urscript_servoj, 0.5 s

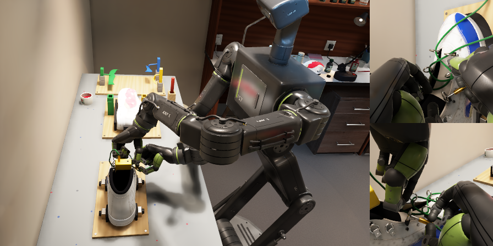R joints 30 -1 -69 98 -45 -107 133, 484 20 930, 79 17 -59, 35 -91 21, 0, tips 17 35 106, 20 52 108, 7 44 67, -10 41 60, -22 40 55. L joints 95 17 -104 96 61 -74 27, 518 41 969, 16 54 -83, -66 68 31, 6, tips 17 -32 107, 18 -63 108, 6 -43 74, -10 -40 66, -22 -39 59. Torso joints 454. Base. Camera 655 782 1657, -33 -76 -56, -94 32 11
servoj([0.5227, -0.0104, -1.2084, 1.7064, -0.7785, -1.8628, 2.3284]) # right
rq_move(255) # right
set_thumb([0.017, 0.035, 0.106]) # right
set_index([0.020, 0.052, 0.108]) # right
set_middle([0.007, 0.044, 0.067]) # right
set_ring([-0.010, 0.041, 0.060]) # right
set_little([-0.022, 0.040, 0.055]) # right
servoj([1.6607, 0.2896, -1.8121, 1.6761, 1.0621, -1.2950, 0.4731]) # left
rq_move(239) # left
set_thumb([0.017, -0.032, 0.107]) # left
set_index([0.018, -0.063, 0.108]) # left
set_middle([0.006, -0.043, 0.074]) # left
set_ring([-0.010, -0.040, 0.066]) # left
set_little([-0.022, -0.039, 0.059]) # left
set_torso([0.454])
set_base([0.000, 0.000, 0.0000])

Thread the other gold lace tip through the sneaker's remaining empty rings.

servoj([0.5446, -0.0310, -1.1796, 1.6747, -0.7700, -1.8140, 2.3591]) # right
set_thumb([0.017, 0.038, 0.105]) # right
set_index([0.020, 0.049, 0.106]) # right
set_little([-0.021, 0.040, 0.055]) # right
servoj([1.6408, 0.3055, -1.8225, 1.6873, 1.0345, -1.2779, 0.4866]) # left
set_thumb([0.016, -0.031, 0.106]) # left
set_ring([-0.010, -0.041, 0.066]) # left
